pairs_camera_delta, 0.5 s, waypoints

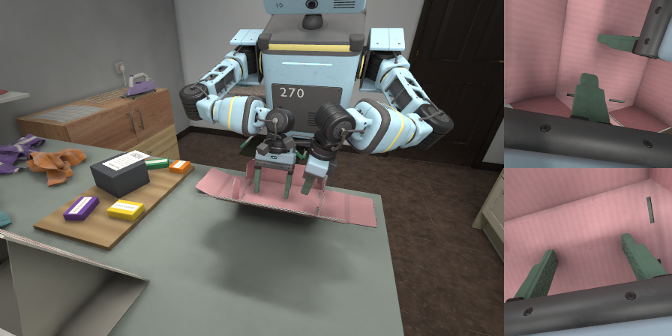R 58 70 765, -11 98 19, -94 -16 29, 80. L 147 59 697, -18 77 61, 33 -53 78, 0. Base. Camera 1305, -1 -87 -49

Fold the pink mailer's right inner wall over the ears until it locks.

R: position x=-1 y=+12 z=+6 rotation rx=+0.8 ry=+0.2 rz=+0.3 | L: position x=+48 y=-46 z=-8 rotation rx=-7.6 ry=-0.7 rz=-7.0 grip=+68 | base forward=+0 left=+0 turn_left=+0.0
